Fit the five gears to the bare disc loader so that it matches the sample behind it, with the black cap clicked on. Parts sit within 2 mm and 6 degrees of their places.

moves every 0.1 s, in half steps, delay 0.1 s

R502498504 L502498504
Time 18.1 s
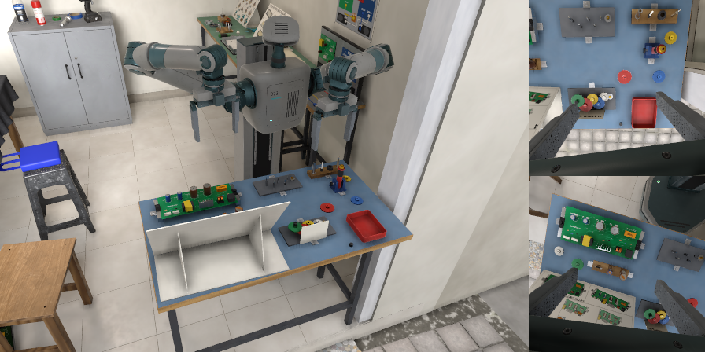C537 R466670532500600500588500548128e398621579 L565676533500600500588500548128e612624603

B499497496
B496489486
R496498502 B493478471
B489468457
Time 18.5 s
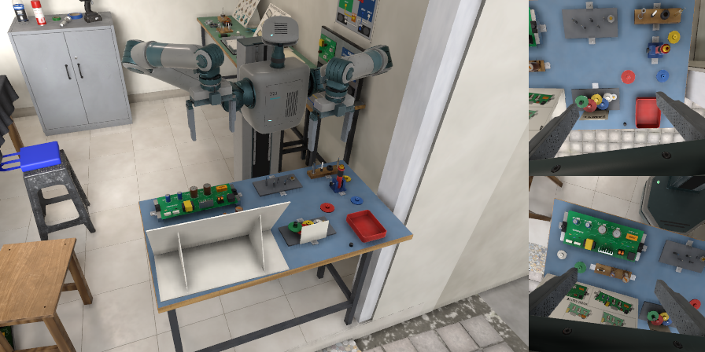C537 R457670534499600500590501544128e389621584 L556676531499600500590501544128e604624598

B485460446
L492498502 B482453437
B480448430
B479446427
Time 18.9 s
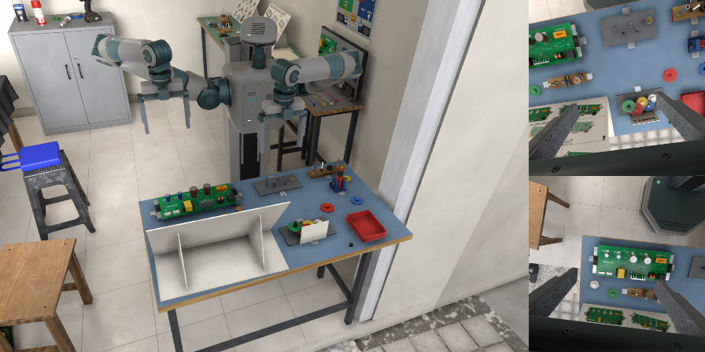C537 R410670545500600500596500527128e353621606 L506676524500600500596500527128e568623581

B479446426
B480448428
B482452434
B484458443
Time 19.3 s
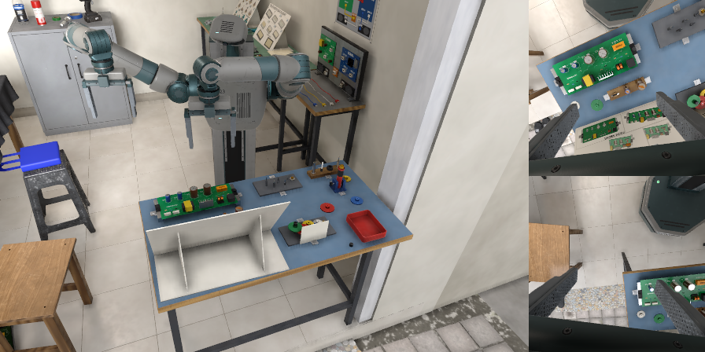C537 R360670568501600500600499506128e319621640 L450676527501600500600499506128e523623570

B487466454
B491476467
B496487481
hold
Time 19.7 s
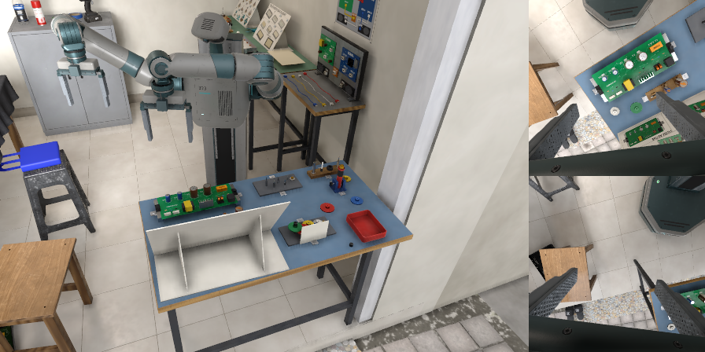C537 R338670584501600500600499495128e305620659 L423676534501600500600499495128e501624568

hold
hold
hold
hold
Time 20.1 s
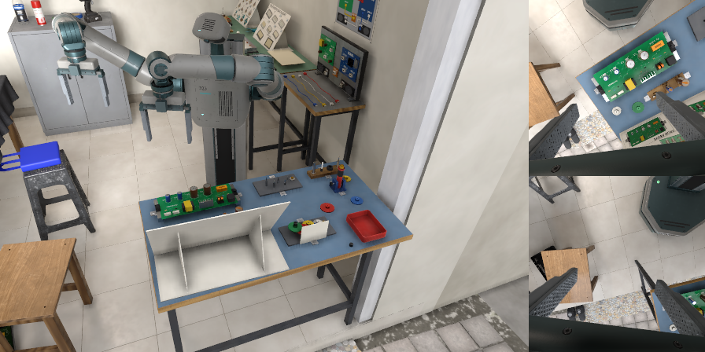C537 R339670583500600500600500495128e305621659 L425676533500600500600500495128e501624568

hold
hold
hold
hold
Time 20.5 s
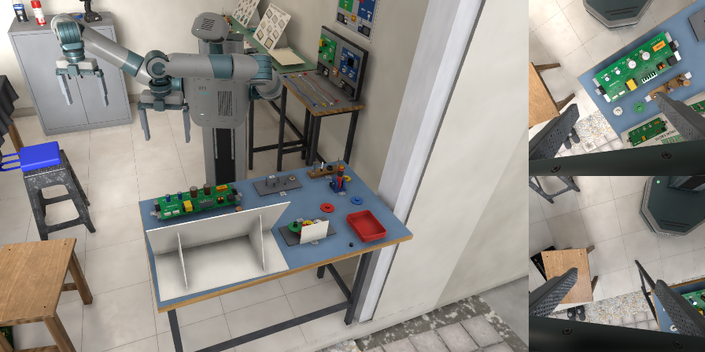C537 R339670583500600500600500495128e305621659 L424676533500600500600500495128e501624568

hold
hold
E501500
E515499
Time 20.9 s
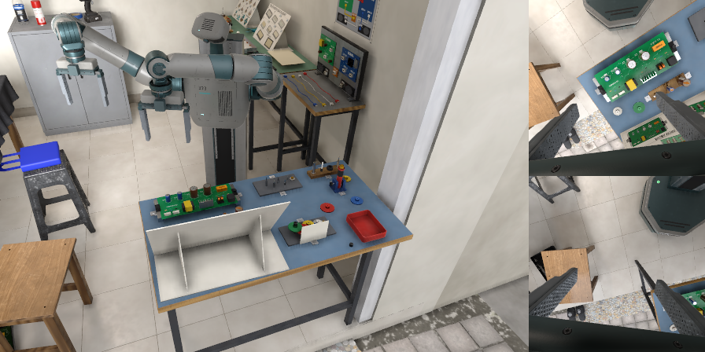C537 R339670583500600500600500495128e305621659 L424676533500600500600500495128e501624568

E542497
E576495
E607494
E627492
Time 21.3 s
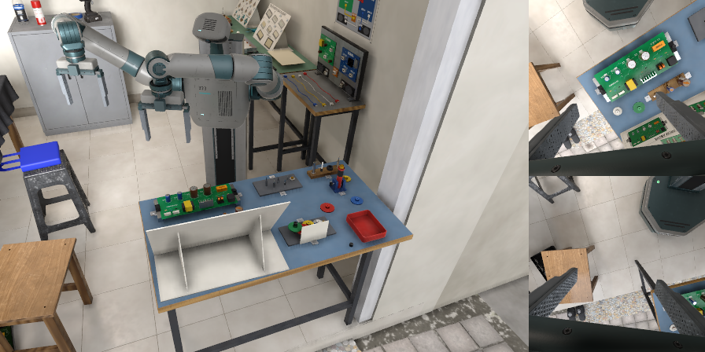C537 R339670583500600500600500495128e305621659 L424676533500600500600500495128e501624568

E633492
E623492
E599494
E564496
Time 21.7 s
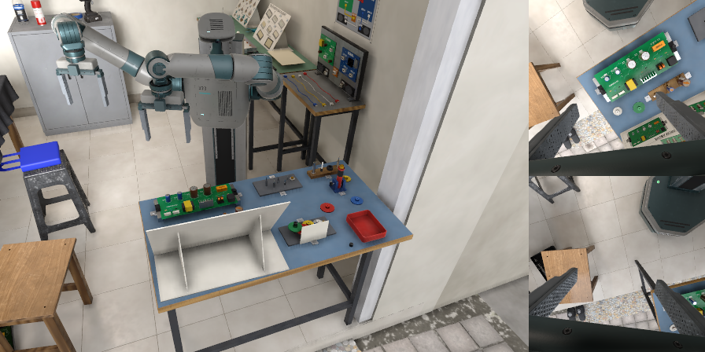C537 R339670583500600500600500495128e305621659 L424676533500600500600500495128e501624568

hold
hold
hold
hold
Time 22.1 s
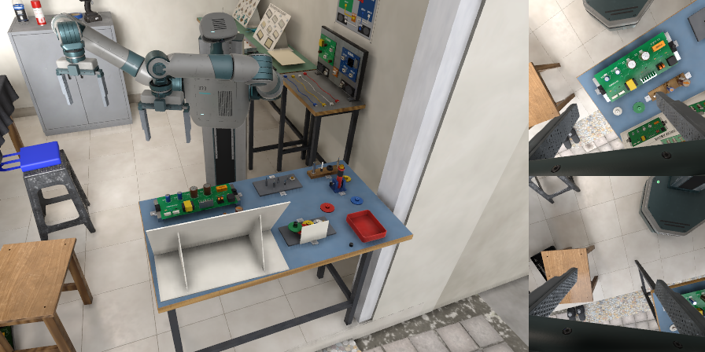C537 R339670583500600500600500495128e305621659 L424676533500600500600500495128e501624568

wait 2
L500516480500496500460
L495538458500490500460
L489564433500486500460
L486580421500482500460
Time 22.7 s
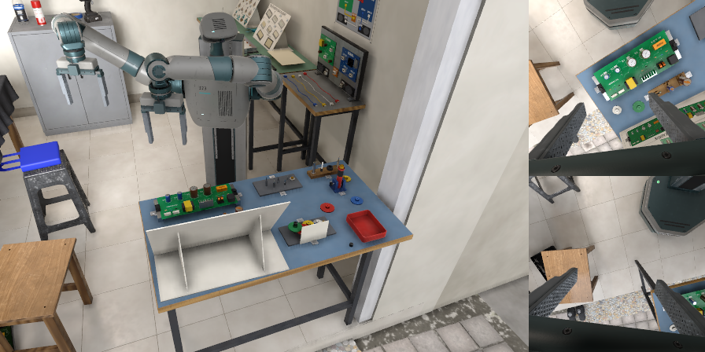C537 R339670583500600500600500495128e305621659 L423680528500600500600500499079e497628566

L487590414497482501460
L488596417497480501482
L488602422497480501500
L489606429498480499500
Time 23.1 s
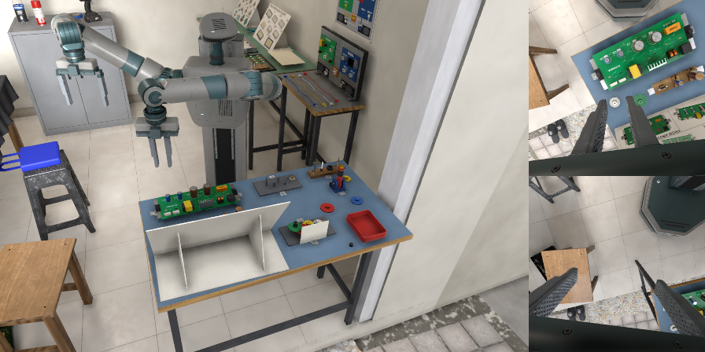C537 R339670583500600500600500495128e305621659 L421696513500600501599500510032e489641562

L490612436498480499500
L491616443497480501500
L491620452497480501500
L494622460497480501500
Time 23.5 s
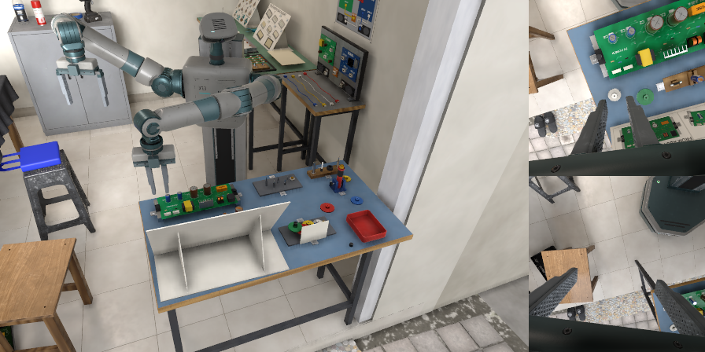C537 R339670583500600500600500495128e305621659 L419716502500600501597500522032e480655560

L496620471497480501500
L498614481497482501500
L501596489498488499500
L502572496498494499500
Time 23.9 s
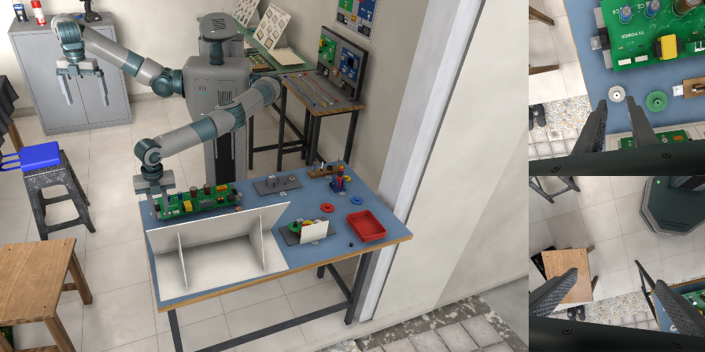C537 R339670583500600500600500495128e305621659 L418737497500600501594500533032e476669559

L502540501
L503516503
hold
hold
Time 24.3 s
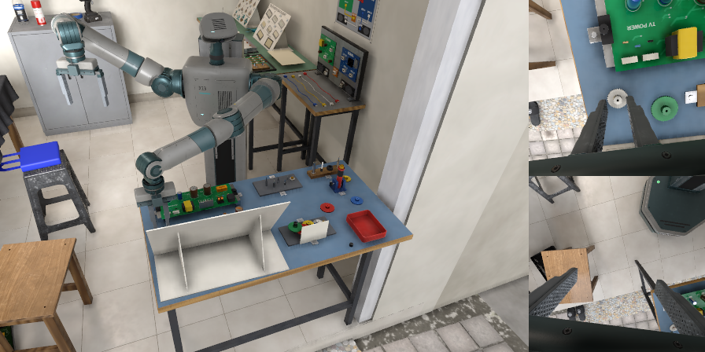C537 R339670583500600500600500495128e305621659 L417745496501600500594499535032e475672559

hold
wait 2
L505496504
L506496507
hold
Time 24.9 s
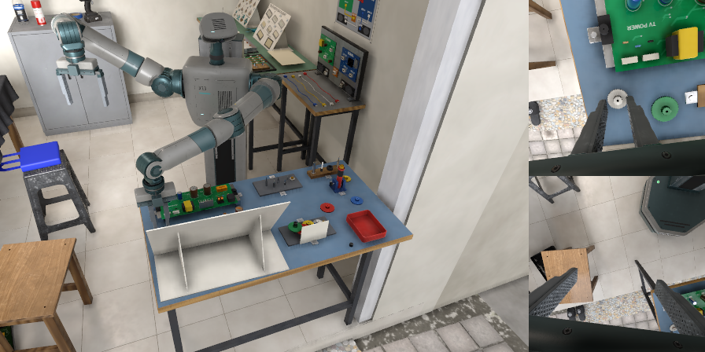C537 R339670583500600500600500495128e305621659 L417745496501600500594500535032e476671559

hold
hold
L503496503500498500495
L503500503
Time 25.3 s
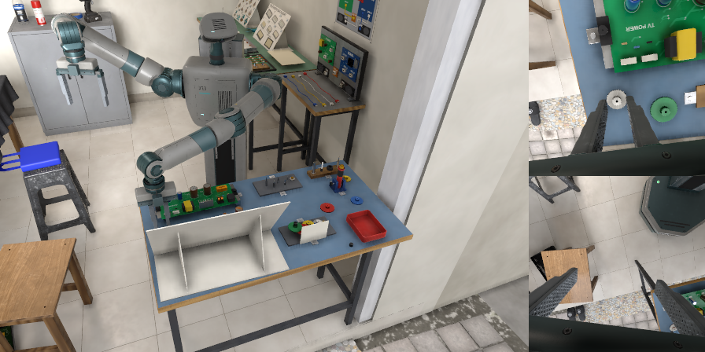C537 R339670583500600500600500495128e305621659 L418744497500600500594500535030e477671558

L504506502
L504510502499500502500
L504512502
L505510503
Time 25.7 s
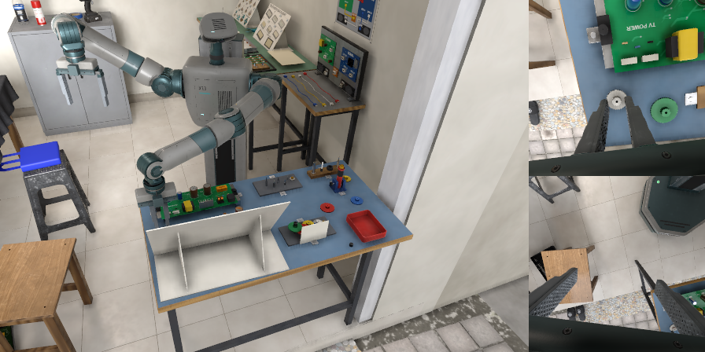C537 R339670583500600500600500495128e305621659 L418746496500600500593500536027e477672558

L504512502
L504512502
L503512503
L503510503
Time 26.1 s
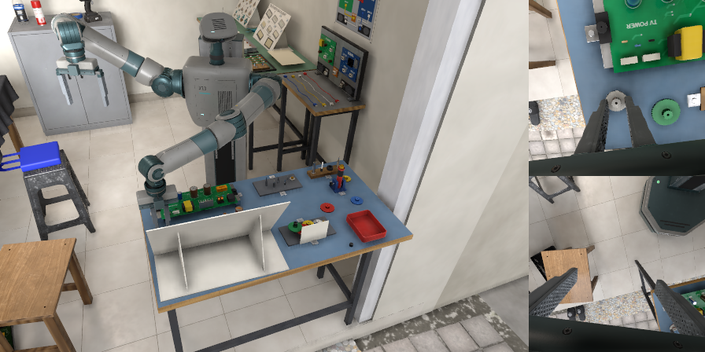C537 R339670583500600500600500495128e305621659 L418748496500600500593500536027e477673558

L504510502
L504510502
L503512503
L503512503
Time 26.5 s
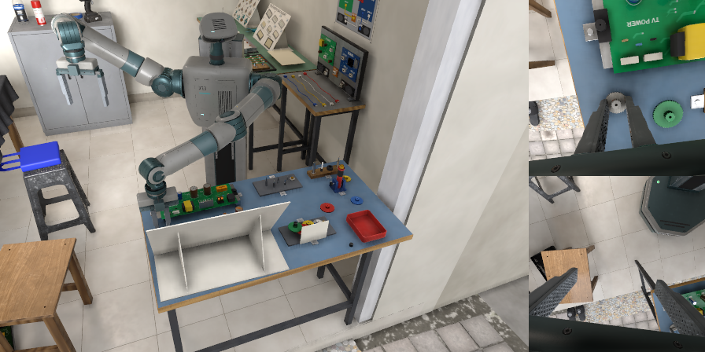C537 R339670583500600500600500495128e305621659 L418751496500600500593500536027e477675558

L503512503
L503508503
L503498503
hold
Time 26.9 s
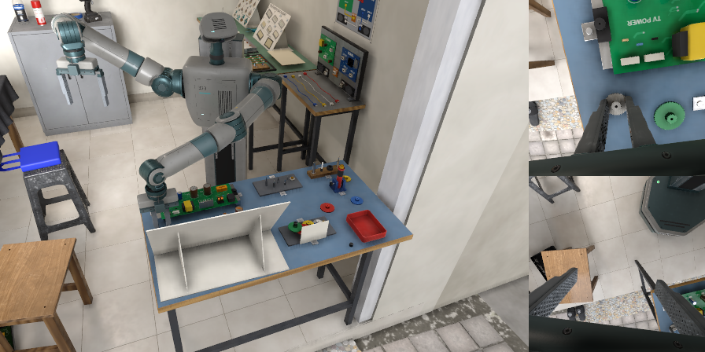C537 R339670584500600500600500495128e305621659 L418752496500600499593500536027e477675558

hold
hold
hold
hold
L503498503500500500473
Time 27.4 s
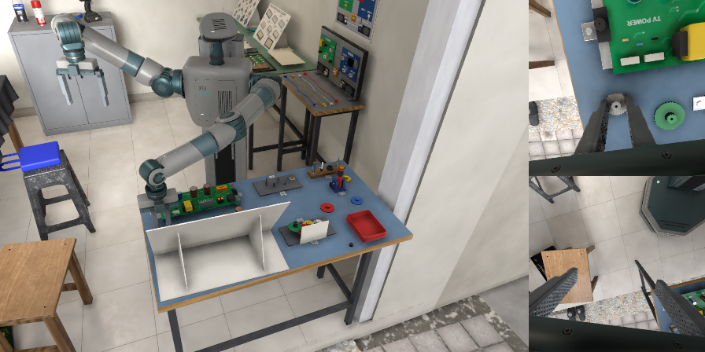C537 R339670583500600500600500495128e305621659 L418752496500600500593500535027e477675558

hold
hold
hold
hold
L505468504
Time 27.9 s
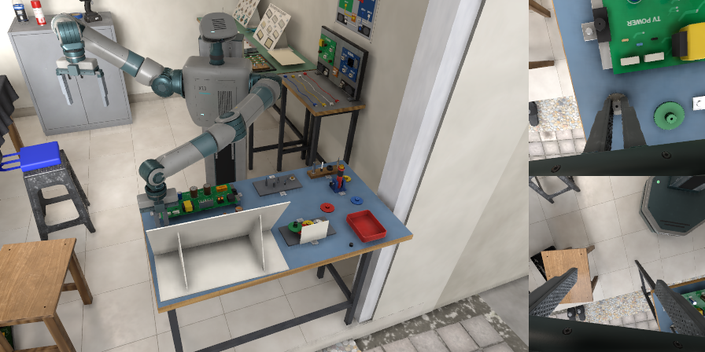C537 R339670583500600500600500495128e305621659 L418751496500600500593500535014e477675558

L509438509
L528408520
L553402538
L579418554
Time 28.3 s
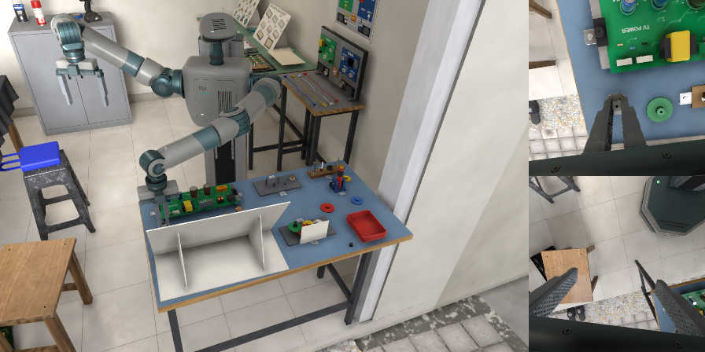C537 R339670583500600500600500495128e305621659 L422739499500600499593500536014e486665556

L595440566
L604464575
L611480580
L614492582e637466508
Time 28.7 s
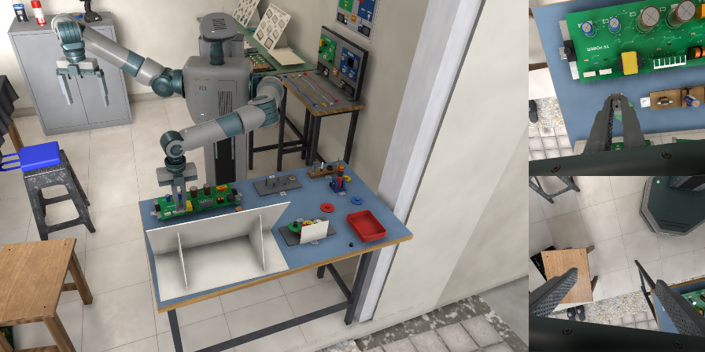C537 R339670583500600500600500495128e305621659 L439731511500600498594501535014e513654554

L614496582
L616498582
L614498582
L616500582
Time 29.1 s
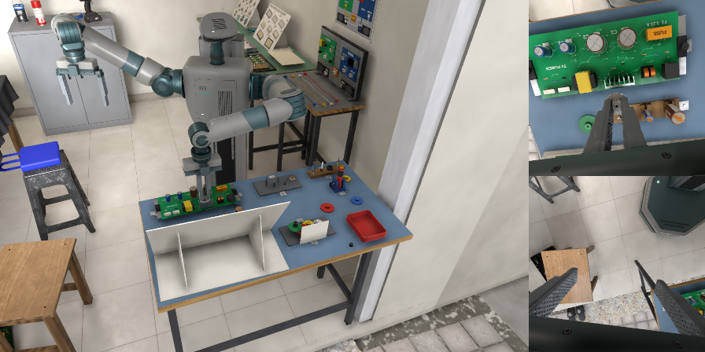C537 R339670583500600500600500495128e305621659 L458731524500600499594501535014e536649558

L614500582e617490539
L614500582e614492544
L615500580e613494550
L615500580e613498557
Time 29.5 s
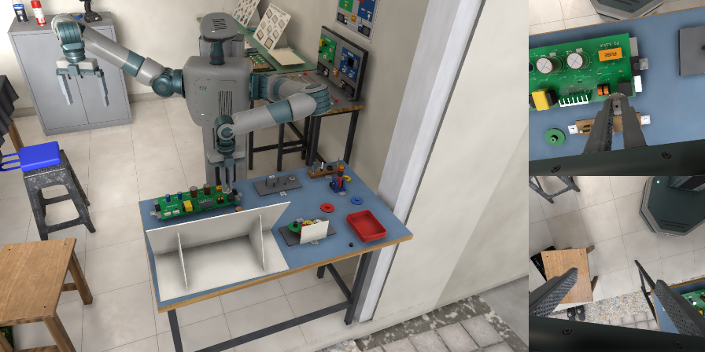C537 R339670583500600500600500495128e305621659 L478731538500600499593501535014e558647566

L615500580
L614500582
L614500582
L614500582e609514584
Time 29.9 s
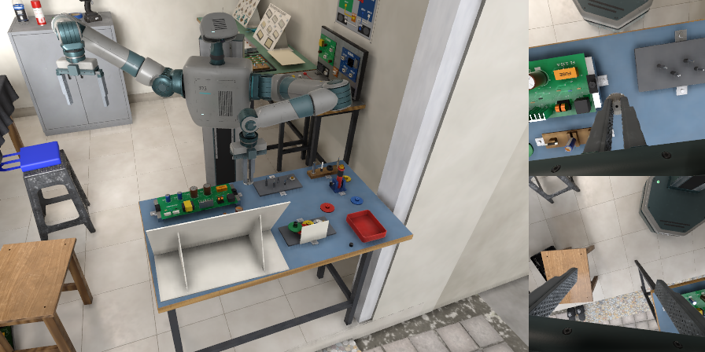C537 R339670583500600500600500495128e305621659 L498731552499600499593501535014e578649578

L615500580e606520591
L615502580e603522601
L615506580
L611516580
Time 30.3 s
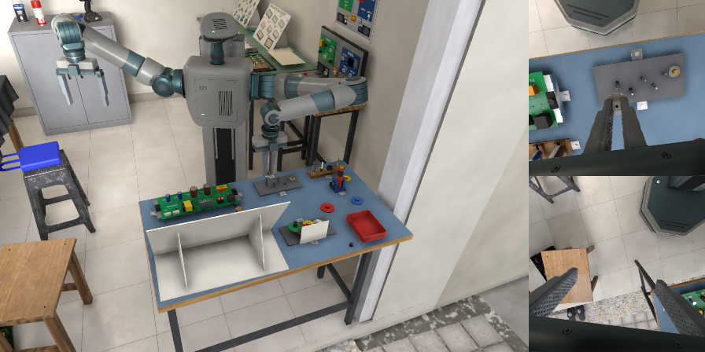C537 R339670583500600500600500495128e305621659 L517731565499600499593501535014e597652596

L608526576
L584544561
L558558540
L529552522
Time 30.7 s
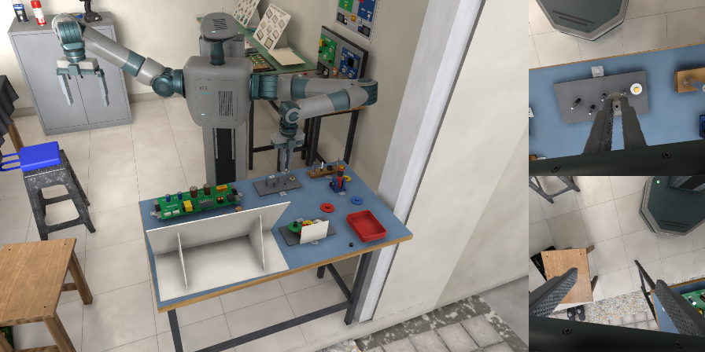C537 R339670584500600500600500495128e305621659 L533738576499600500593501535014e610663612

L513538510
hold
L501506503
hold
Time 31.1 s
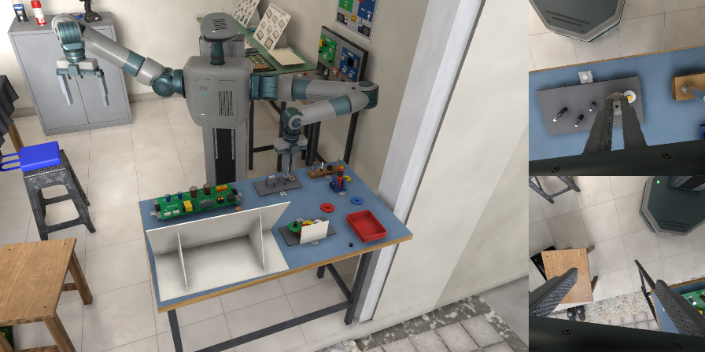C537 R339670583500600500600500495128e305621659 L535743577500600500593500535014e611665614

hold
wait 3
L498500499
hold
hold
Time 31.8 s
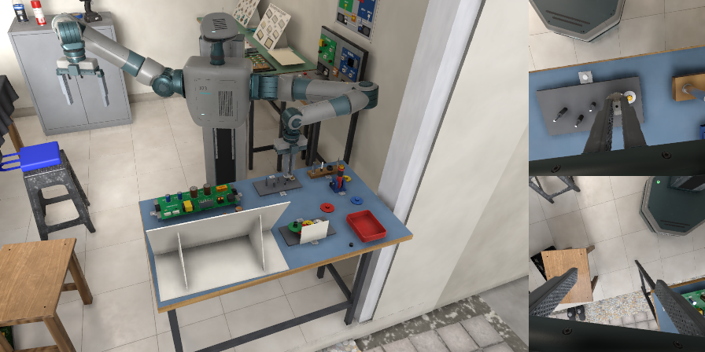C537 R339670583500600500600500495128e305621659 L534743577500600500593500536014e611665613

hold
L499498502
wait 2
L499502502
L501504503
L501508503
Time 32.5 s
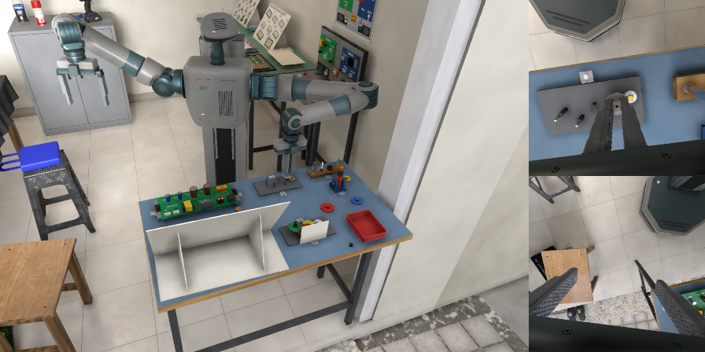C537 R339670583500600500600500495128e305621659 L534744577500600500593500536014e610666613

L501510503e497496497
L499512502
L500512500
L499514502
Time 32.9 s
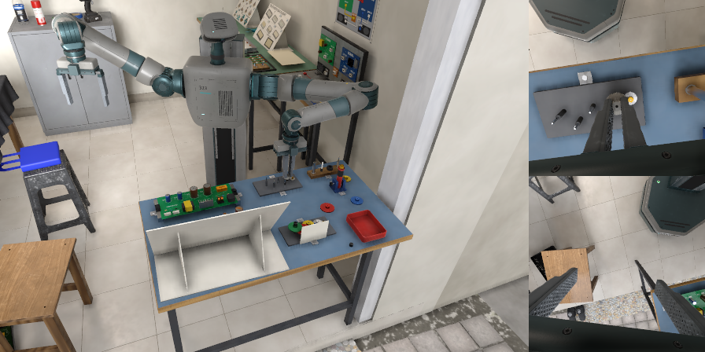C537 R339670583500600500600500495128e305621659 L534746577500600500593500536014e610665613

L500514500
L500512500
L500508500
L499504502
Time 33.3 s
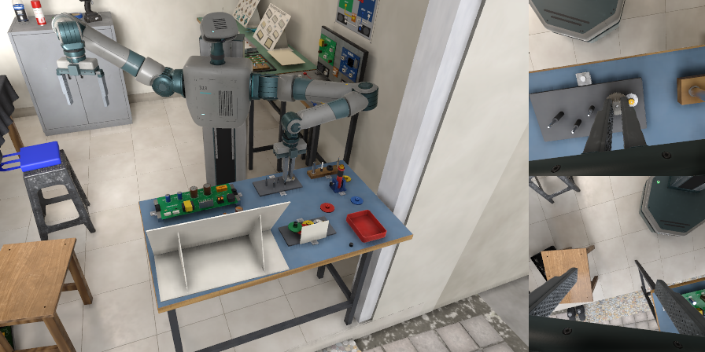C537 R339670583500600500600500495128e305621659 L534748577500600500593500535014e610666612

hold
hold
L499500502500500500519
hold
hold
